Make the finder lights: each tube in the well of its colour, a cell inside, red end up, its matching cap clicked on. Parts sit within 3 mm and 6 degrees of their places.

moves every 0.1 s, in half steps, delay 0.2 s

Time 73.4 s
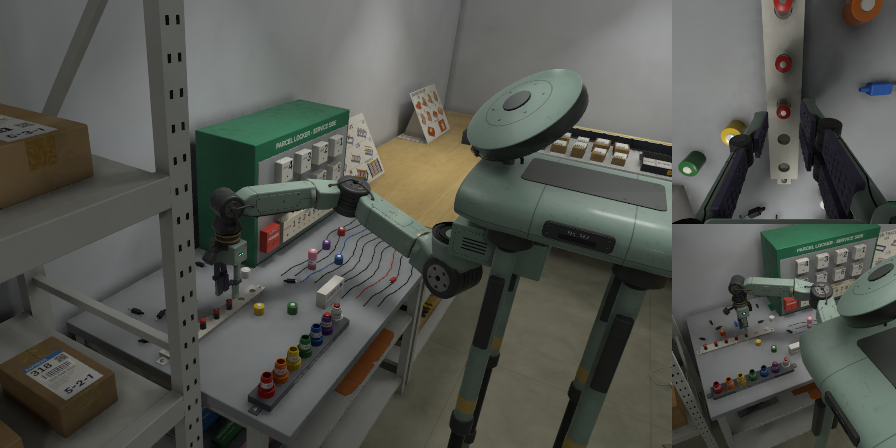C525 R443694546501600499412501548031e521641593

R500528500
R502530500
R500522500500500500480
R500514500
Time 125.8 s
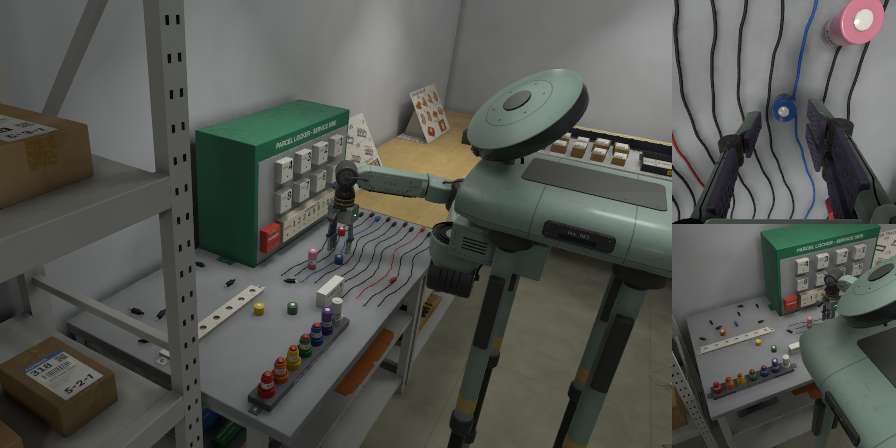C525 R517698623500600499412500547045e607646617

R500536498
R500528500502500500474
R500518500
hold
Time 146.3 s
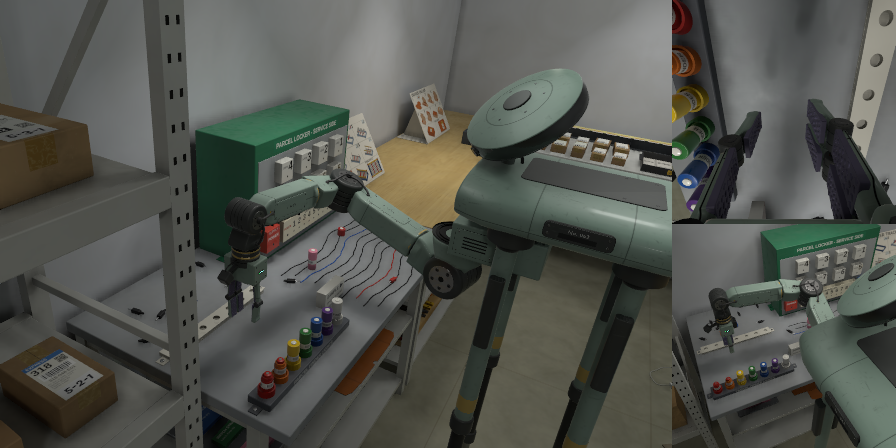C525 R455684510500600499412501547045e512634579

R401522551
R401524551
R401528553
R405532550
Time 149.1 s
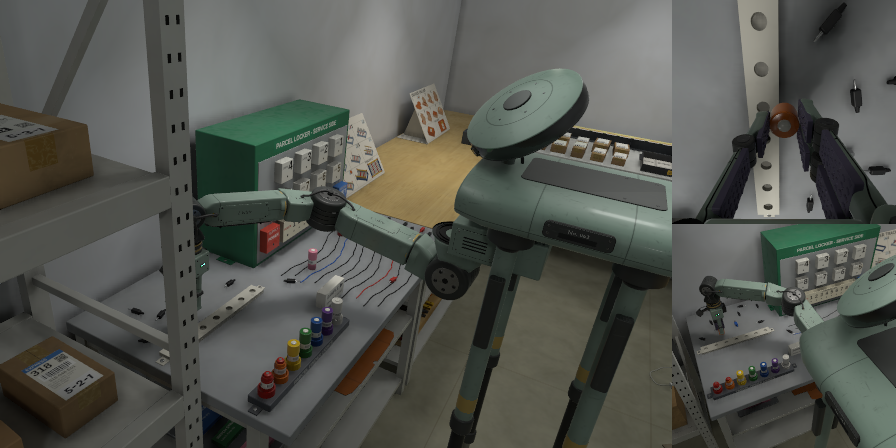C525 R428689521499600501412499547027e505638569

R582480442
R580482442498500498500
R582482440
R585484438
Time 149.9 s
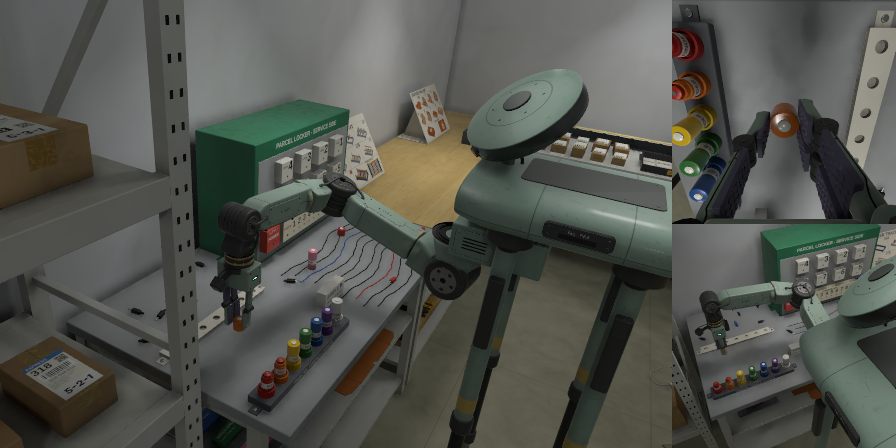C525 R463681496500600500412500547027e509631573

R580502442
R566510449
R547518466
R526514482
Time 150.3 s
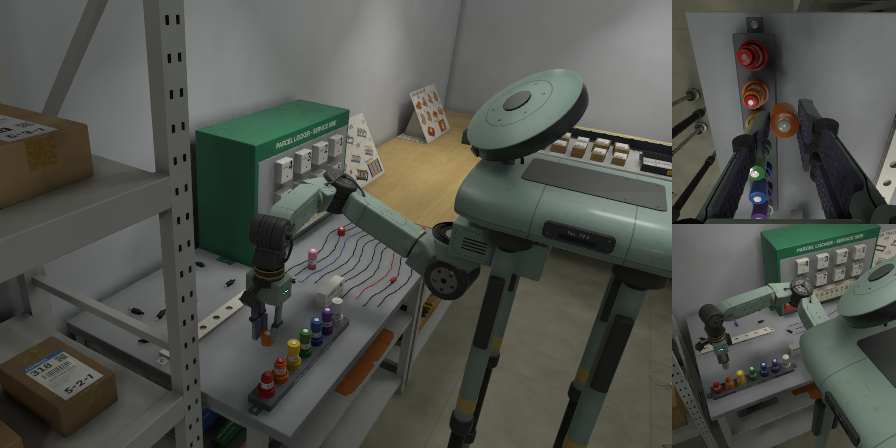C525 R480681483500600500412500547027e508628568

hold
R500500498498500500500
hold
R500502502
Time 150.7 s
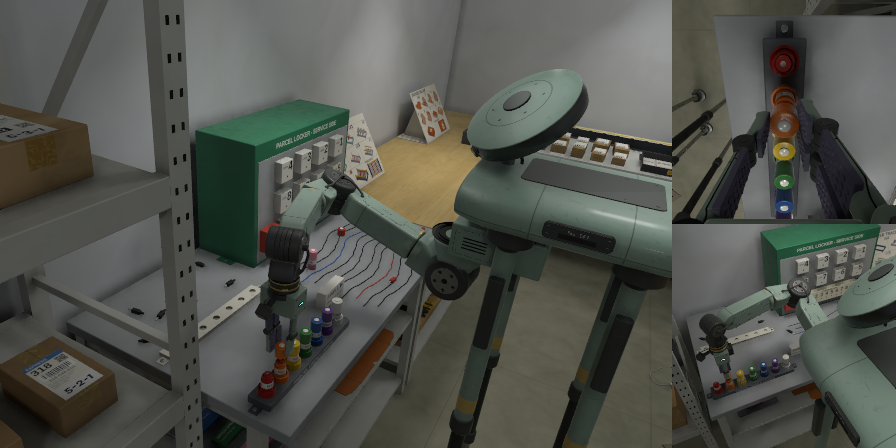C525 R485683480500600500412500547027e507628567

R498510502
R498520500
R498528500
R500532500
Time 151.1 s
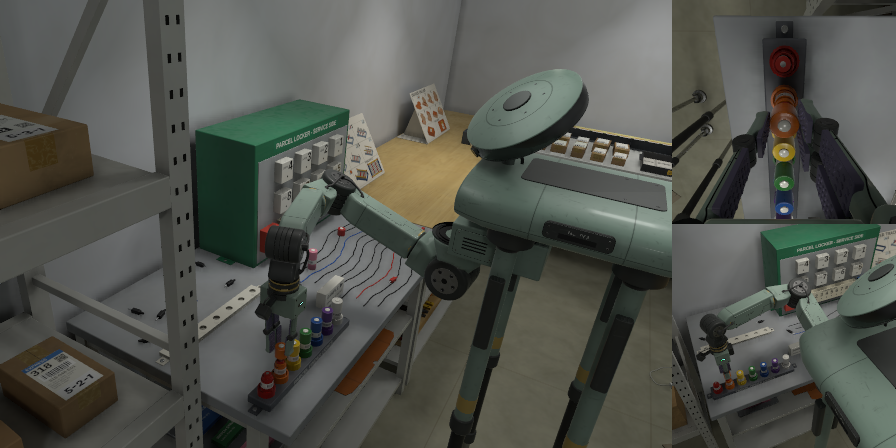C525 R484684480500600499412500547027e507629568

R500532500
R500528500
R500524500
R500520500
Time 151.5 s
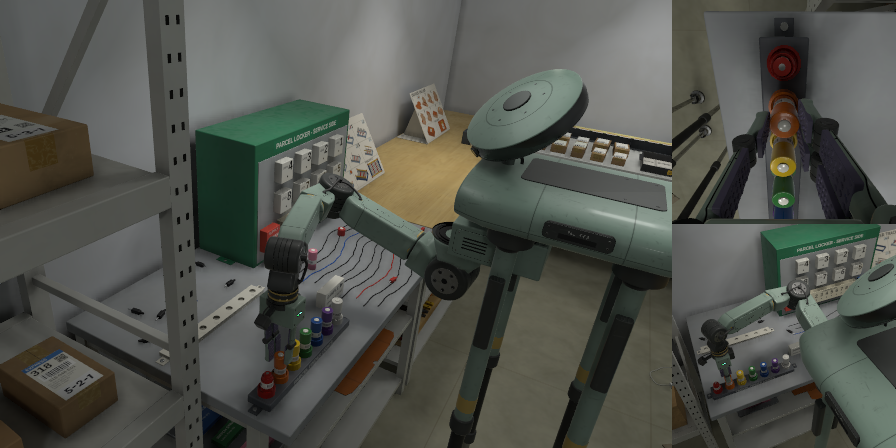C525 R484690480500600499412500547027e506631568

R500506500
R500492500
R500490500
hold
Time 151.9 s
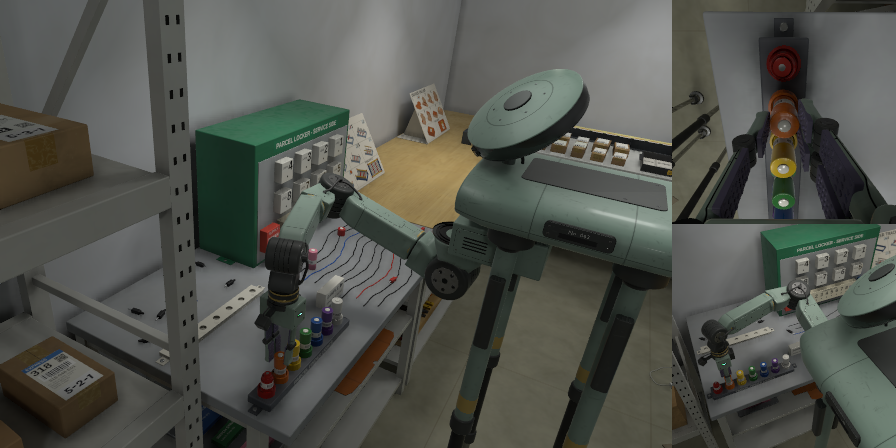C525 R484690480500600500412500547027e507631568

hold
hold
R500504500
R500508500500500500512
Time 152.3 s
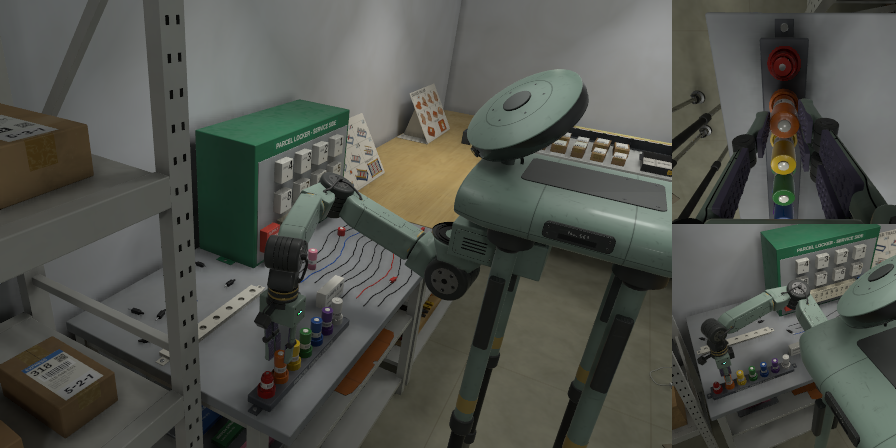C525 R484689480500600499412500547027e507631568

R500508500
hold
hold
R500496500
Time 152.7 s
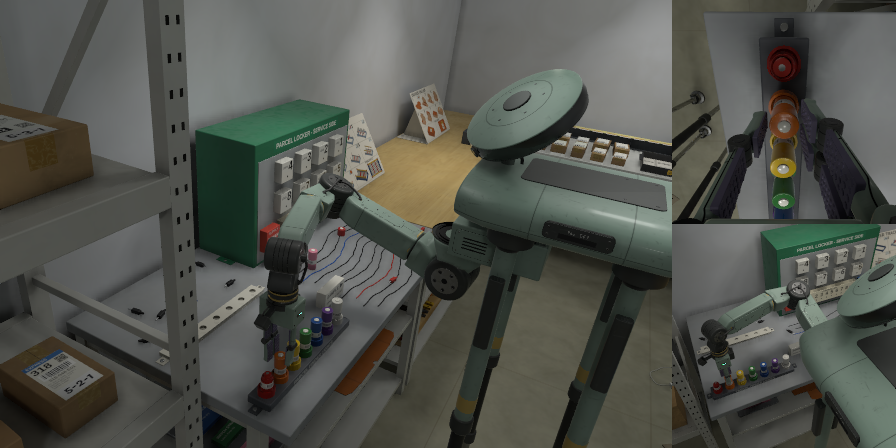C525 R484690480500600499412500547040e507631568

R500478500
R501460506
R505460538
R513474574500500500506
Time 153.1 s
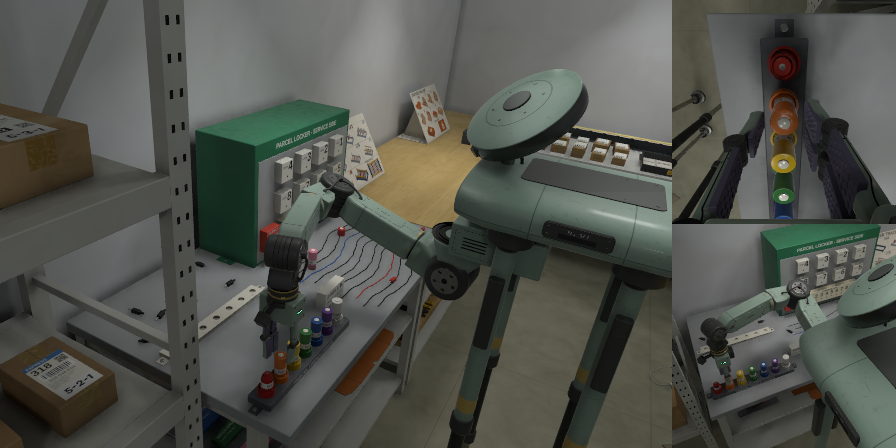C525 R484685480500600499412500547039e507629568

R516486601
R518492609e558516592
R520498612
R520500610
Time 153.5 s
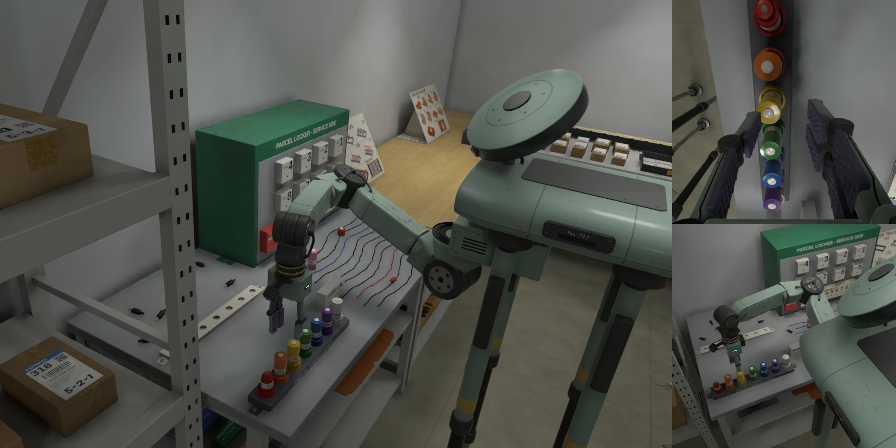C525 R488681499500600499412500547045e518630585

R520502610
R520502612
R518504613
R518504613
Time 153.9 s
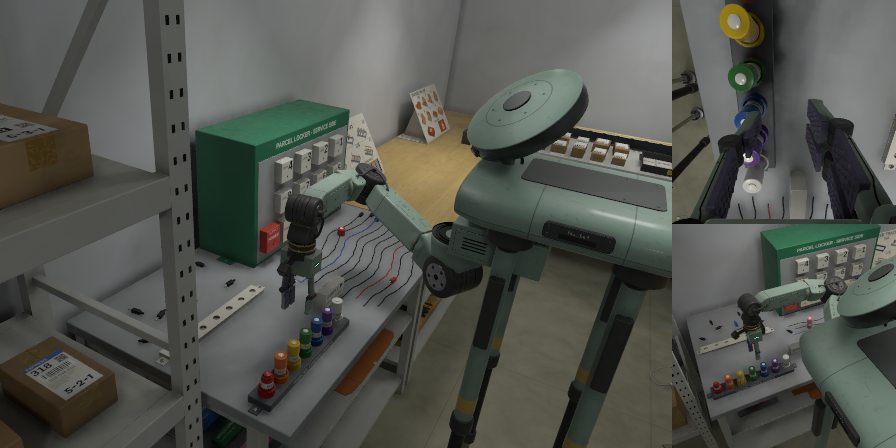C525 R492681523500600499412500547045e535634602

R520504612502500498500e599500549
R520504613e604494542
R518504609
R518506611e595506528
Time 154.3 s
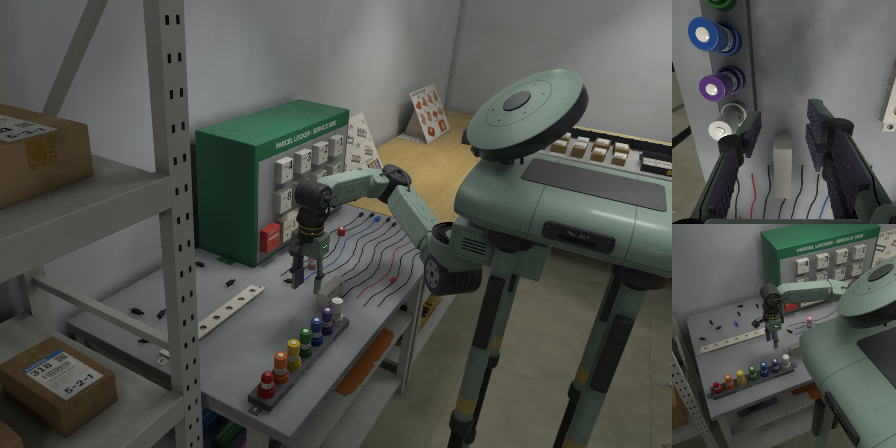C525 R496682547500600499412500547045e556637614

R518508611e596492518
R520506610e587502514
R520506612e579512511
R518508611e577494502
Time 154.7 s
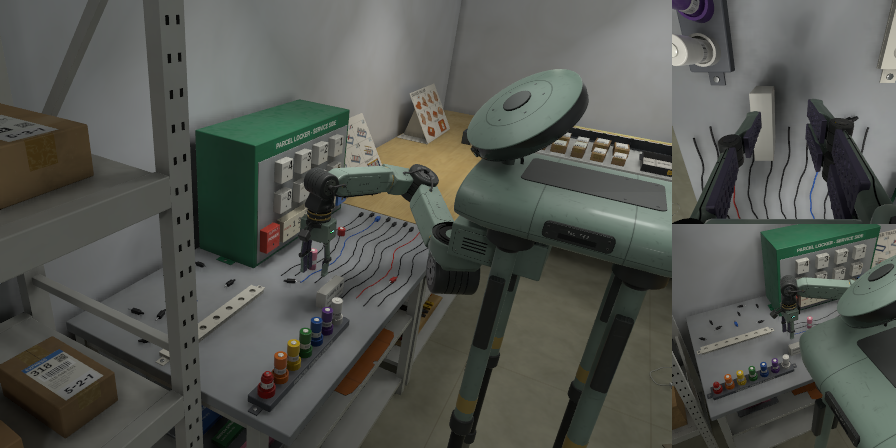C525 R501683570500600499412501547045e576638618

R518508609e568488496
R520508612
R520508612
R518510611
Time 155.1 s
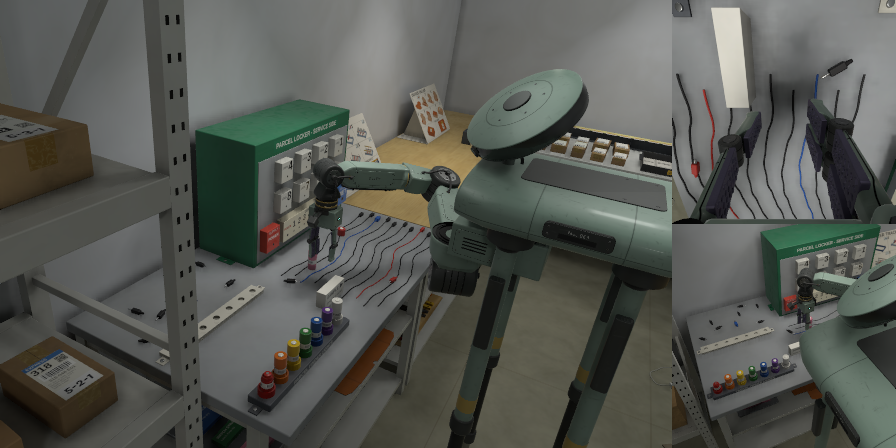C525 R505685594500600499412501547045e591639619

R518510609
R518510609e528486493
R518510609e522478492
R518510613
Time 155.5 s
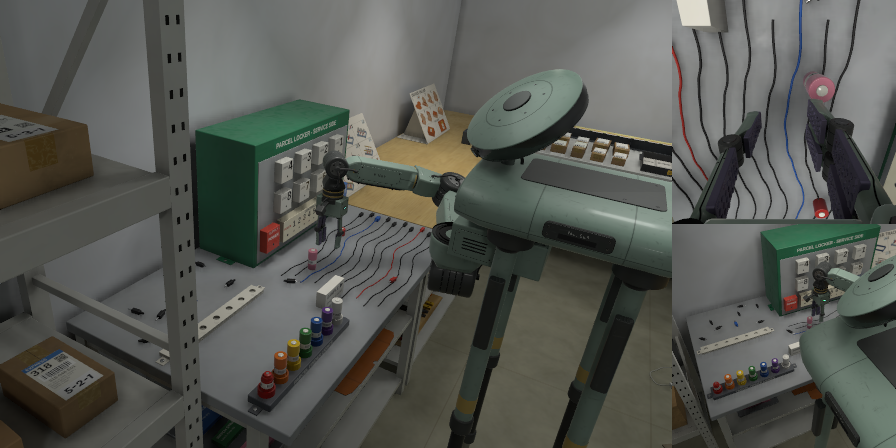C525 R509687617500600499412501547045e598641618

R518512611
R518514611
R518514609
R516516609
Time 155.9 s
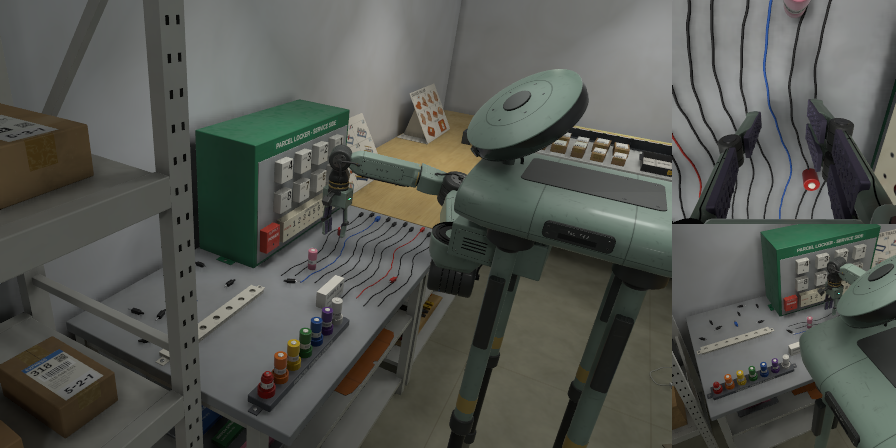C525 R514690641500600499412501547045e600642618

R514518610
R513520604
R512522588
R510524567
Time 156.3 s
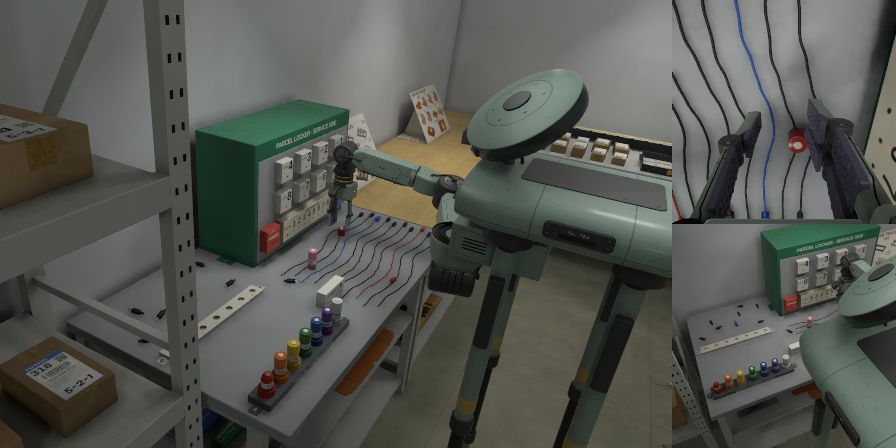C525 R518693665500600499412501547045e594645619

R504518535
R498508512
hold
hold
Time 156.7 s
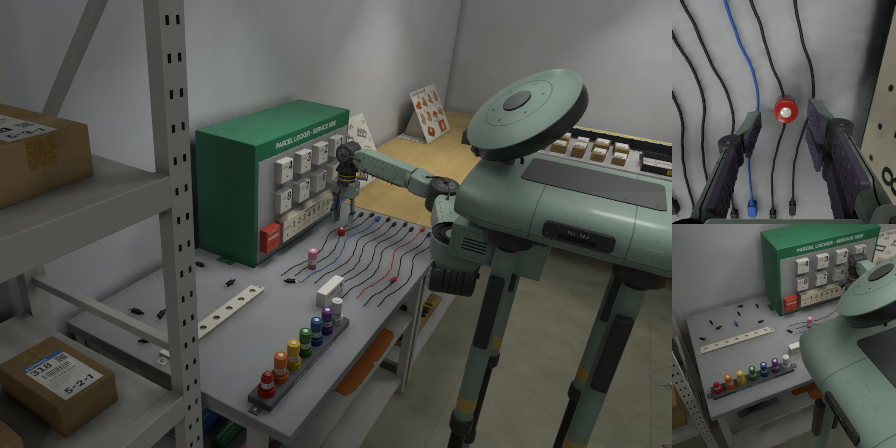C525 R519697674500600499412501547045e591647620

hold
hold
R500518500
R500536502
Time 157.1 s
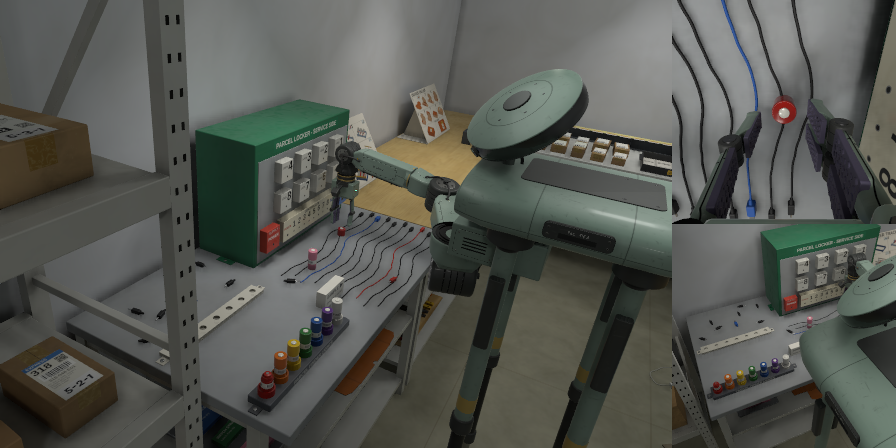C525 R519697674500600500412500547045e591647620

R500538502
R498528500500500500474
R498518498
R500508500
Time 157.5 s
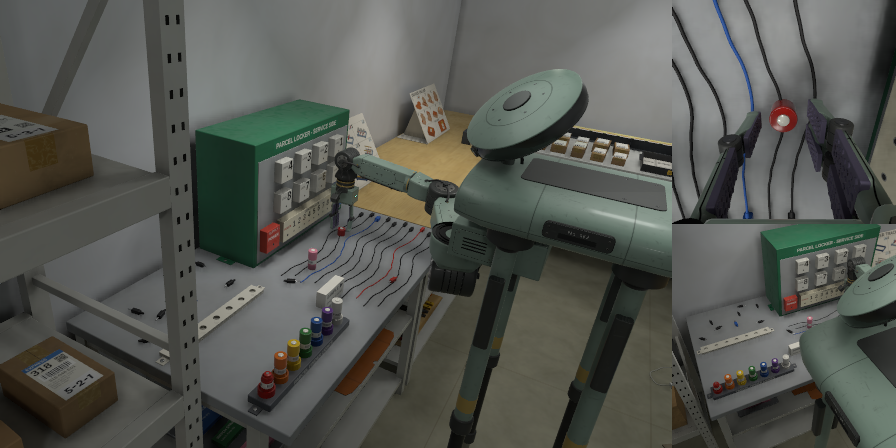C525 R519704674500600500412500547044e591650621

hold
hold
hold
R500480500
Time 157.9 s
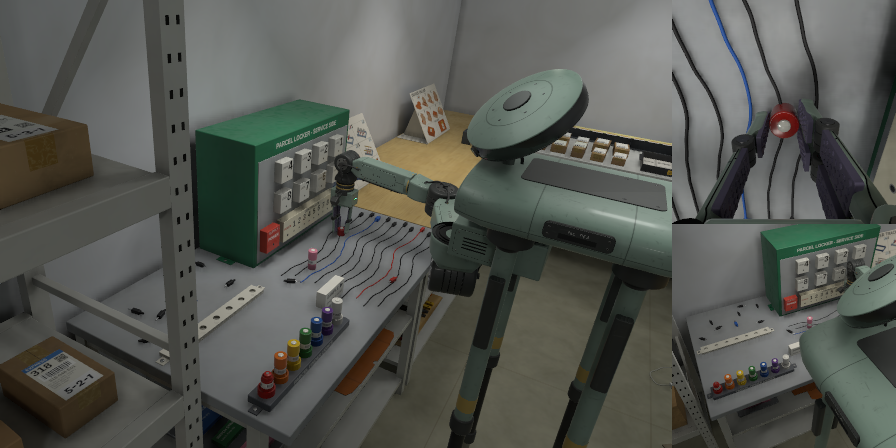C525 R519705674500600500412500547028e591650621

R499460494
R494442468
R487436439
R483444416500500500490
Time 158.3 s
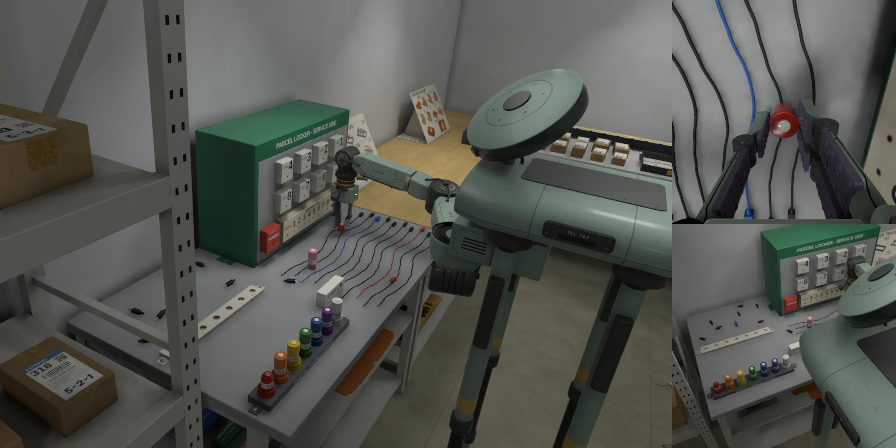C525 R518696670500600500412500547027e592647620

R480456399
R481470393
R480474390
R480478390
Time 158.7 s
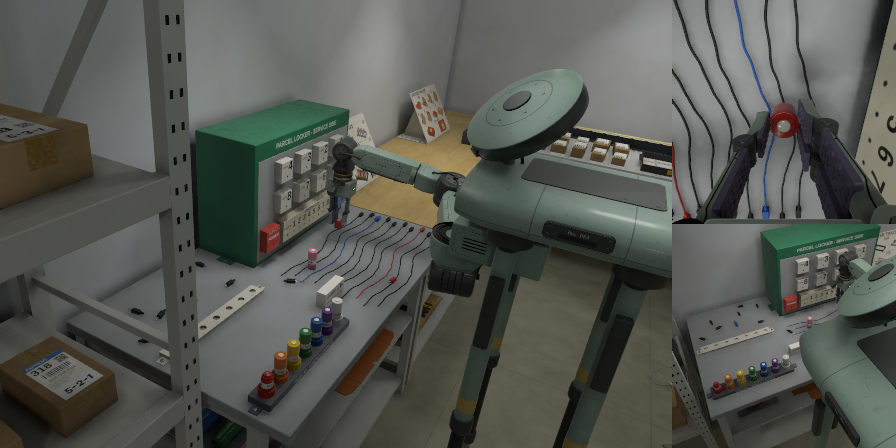C525 R514688651500600501412500547027e598641618

R478480386
R478482388
R476484386
R476486388
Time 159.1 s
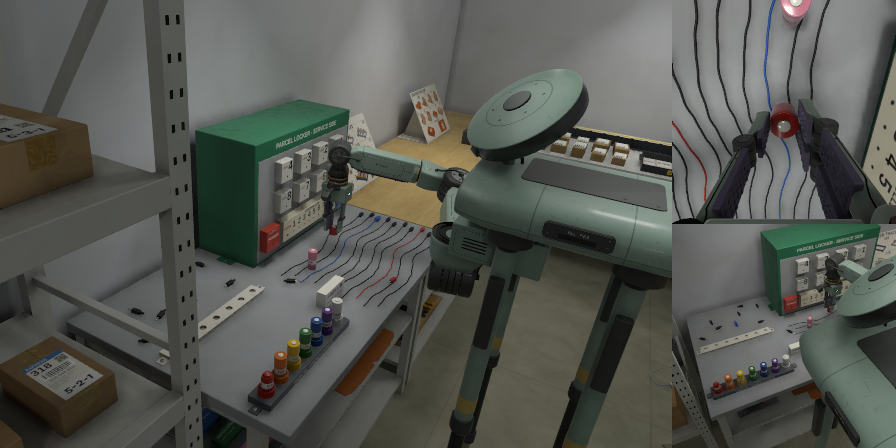C525 R510683628500600501412500547027e599636617

R476486386
R476486386
R478488388
R478490386
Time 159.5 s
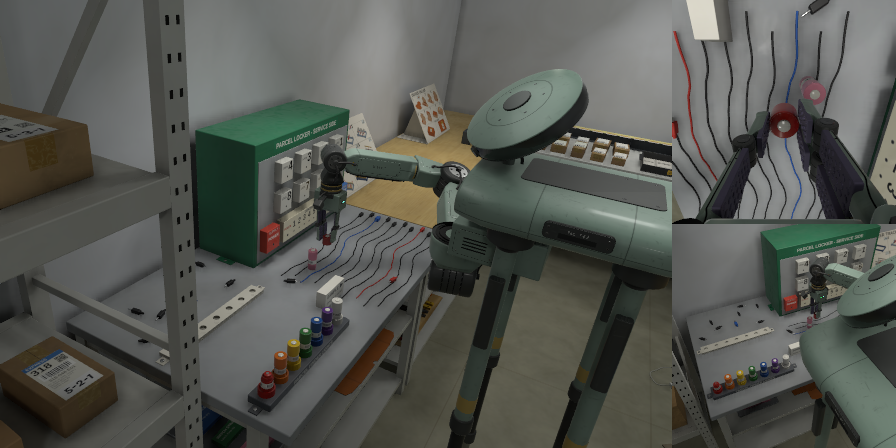C525 R505680604500600501412500547027e594632616

R478492386
R476492388
R476492388
R476492386e420502495
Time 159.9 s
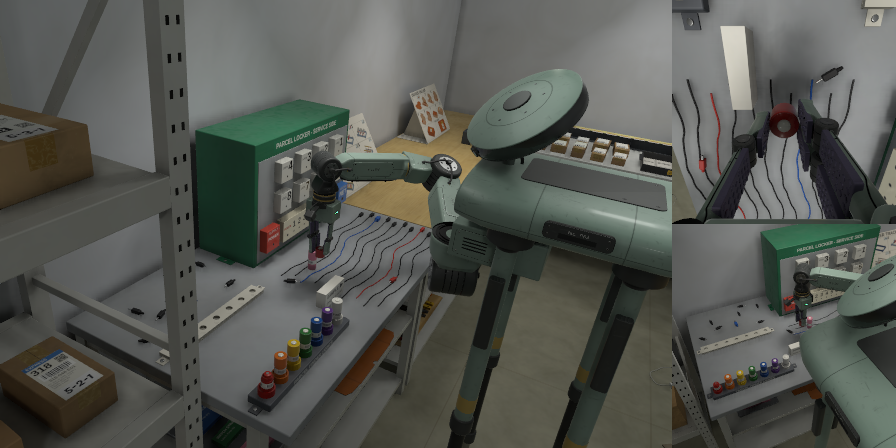C525 R500678577500600500412500547027e583626615

R478494386e412508492
R478496390e414496482
R478496388e405502476
R478496386e400502467
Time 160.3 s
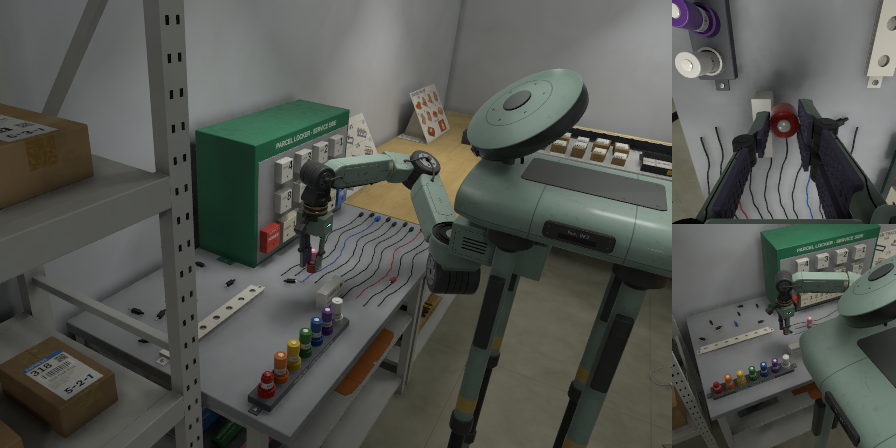C525 R495676553500600500412500547027e565625612

R478498386e397506461
R478498388e397508452
R478498386e403500443
R478500388e412490435
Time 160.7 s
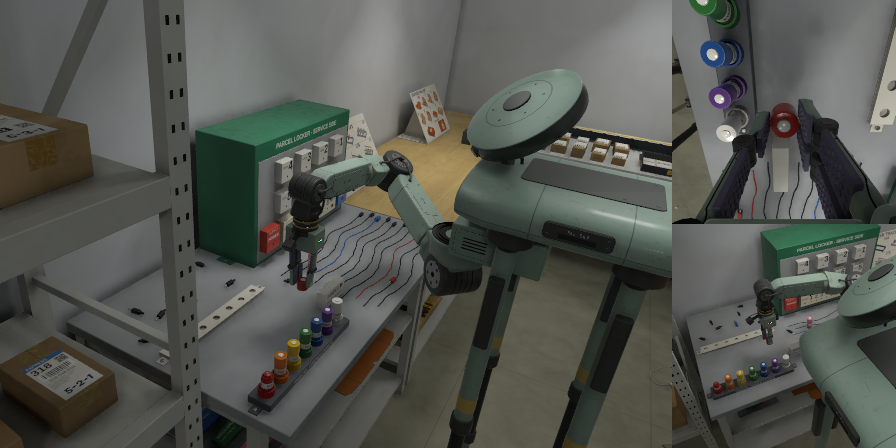C525 R491676531500600500412500547027e543626604

R478500386e406508428
R478502388e411512422
R478506386e422502416
R478506390
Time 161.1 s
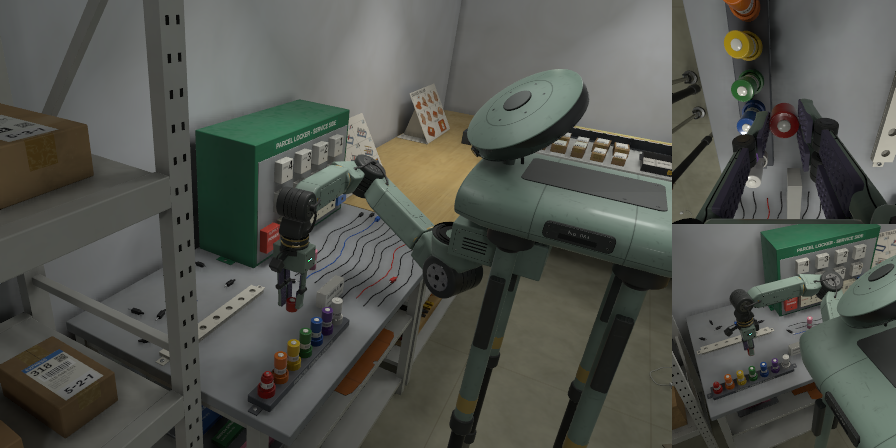C525 R486676507501600500412501547027e523626588

R478508388
R478512388e444502404
R479518392e441530404
R482526411e451540422
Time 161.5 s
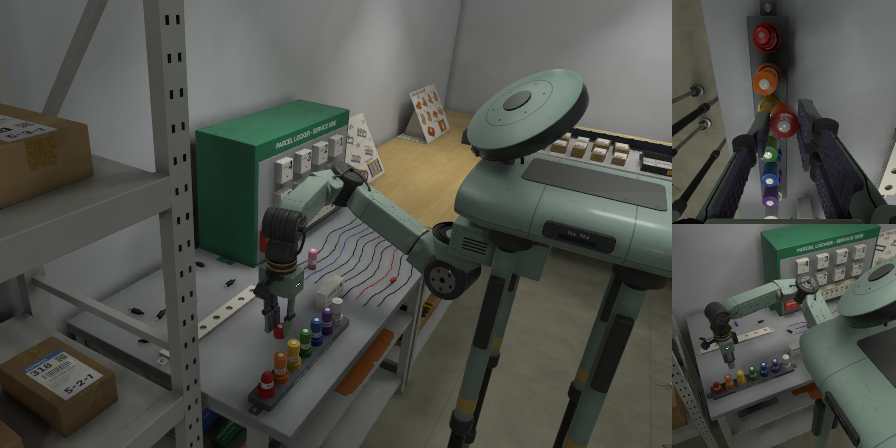C525 R481678483501600500412501547027e509625568

R485530436
R492520466
hold
hold
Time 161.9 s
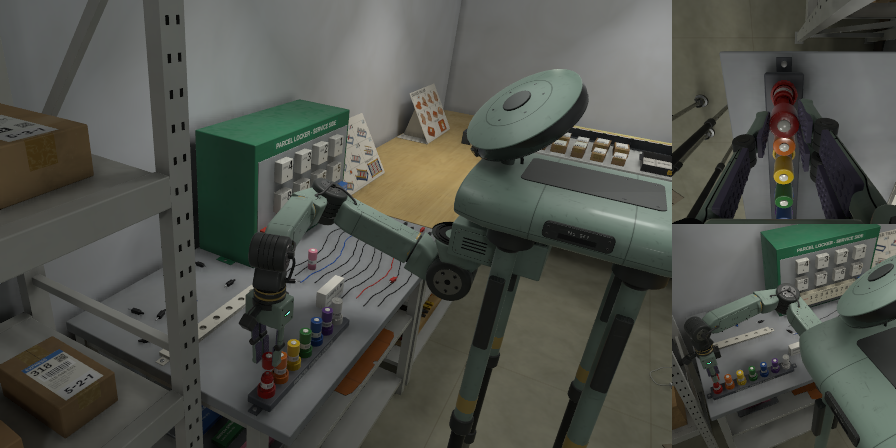C525 R479683468501600500412500547027e502631555

hold
hold
hold
R500512500
R500522500
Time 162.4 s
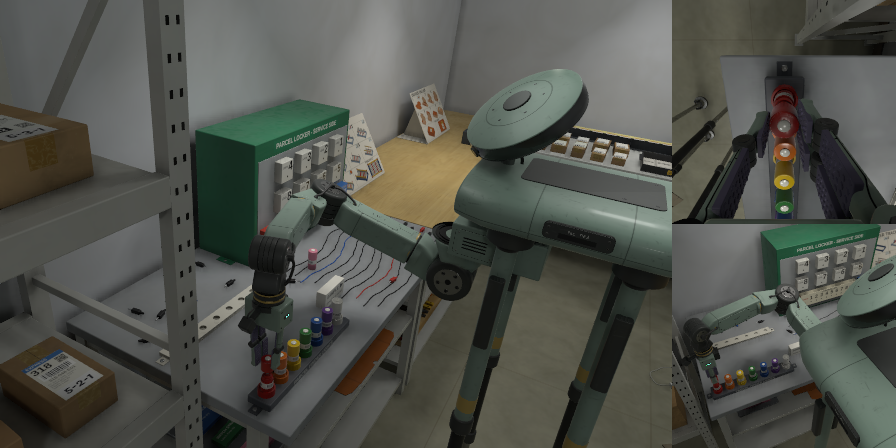C525 R479683468500600500412500547027e502631555

R500530500
R500532500
R500532500
R500528500
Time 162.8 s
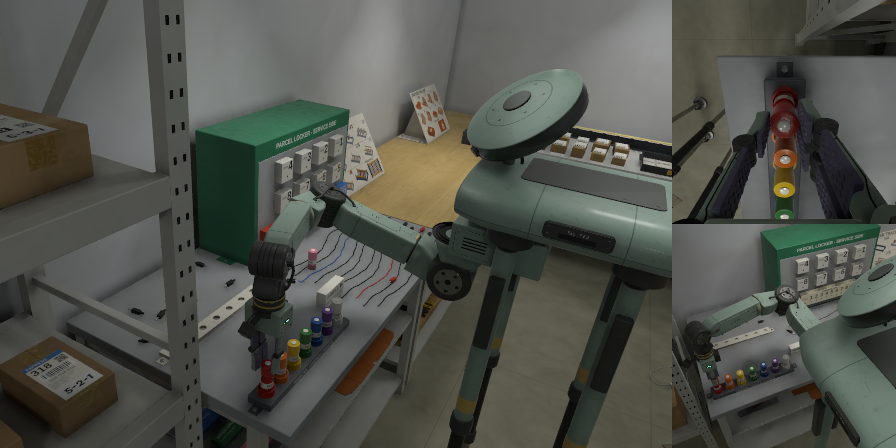C525 R479688468500600500412500547027e501633556

R500524502
R500520502
R500506502
R500492500
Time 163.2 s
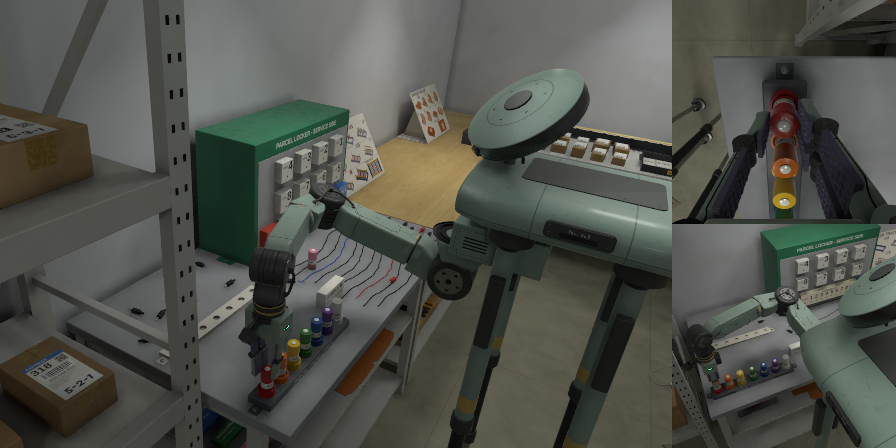C525 R479690468500600500412500547027e501634556

R500490500
hold
R500496500
hold
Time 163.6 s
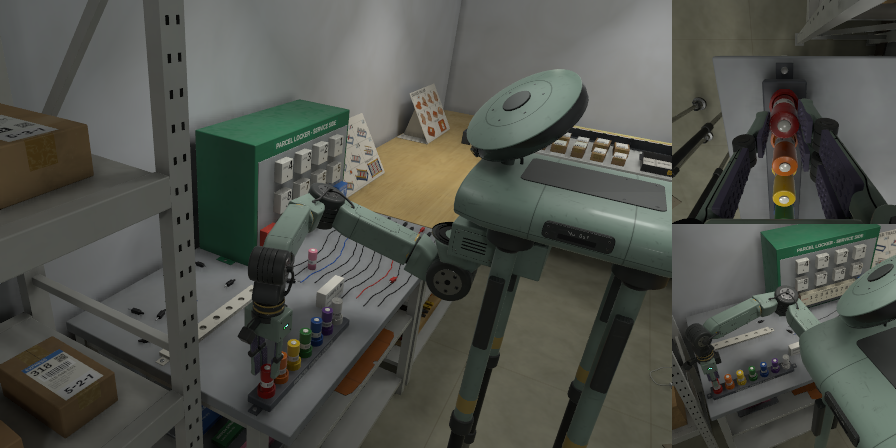C525 R478689468500600500412500547027e501633556

hold
hold
R500506500
R500512500500500500512
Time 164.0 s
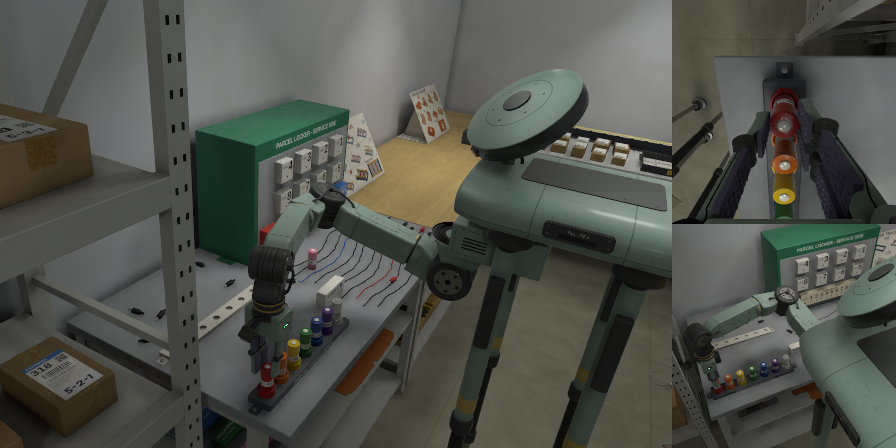C525 R478688468500600500412500547027e501633556

R500510500
hold
hold
R500498500
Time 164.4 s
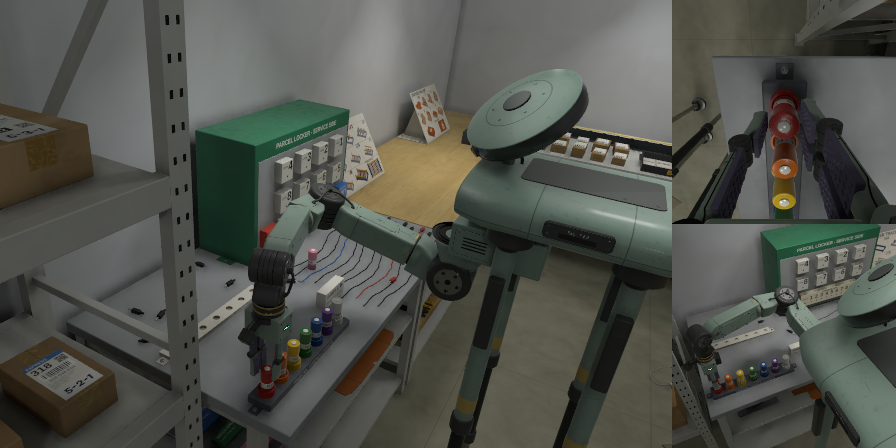C525 R478690468500600500412500547039e501634556

R500478500
R500456500500500500536
R502438498
R507428495
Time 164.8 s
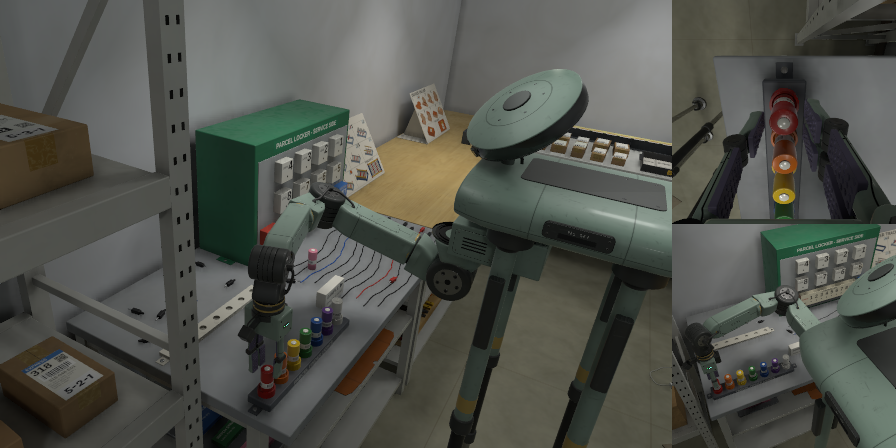C525 R478685468500600500412500547041e502632556

R520426490
R532434483
R538454481
R536478482
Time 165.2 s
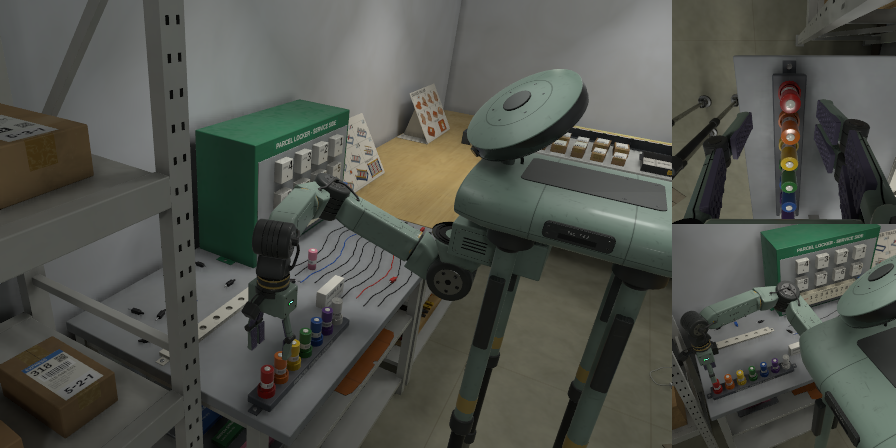C525 R483669466500600500412500547075e504624553

R523494488
hold
hold
hold
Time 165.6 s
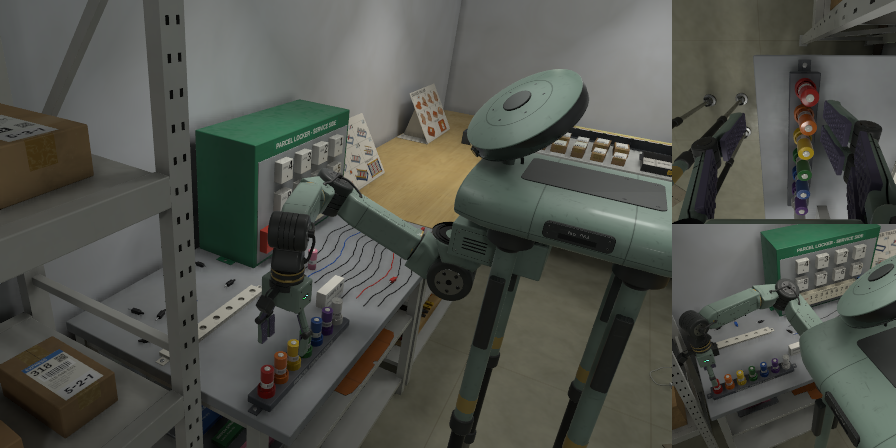C525 R487668464500600500412500547075e504622551

R500500500
hold
hold
hold
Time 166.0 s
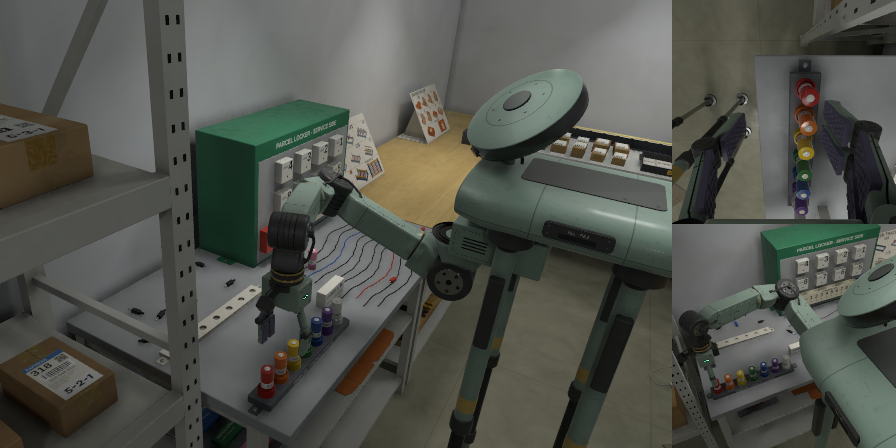C525 R487668464500600500412500547075e504622551

hold
hold
hold
hold
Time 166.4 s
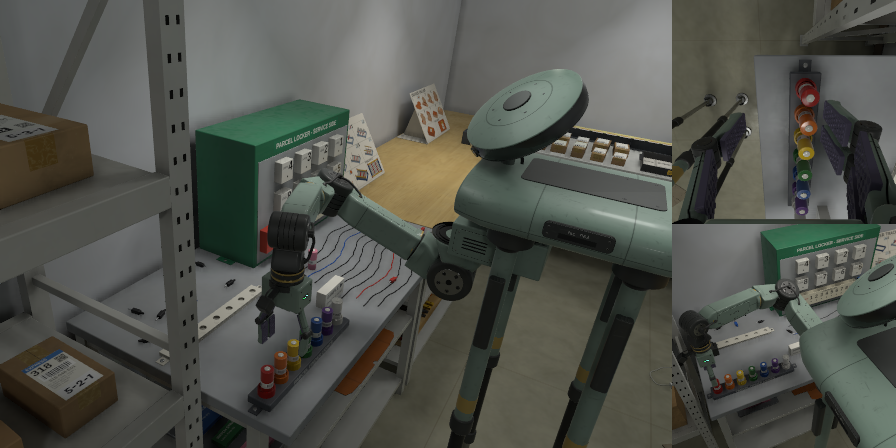C525 R487668464500600500412500547075e504622551

done
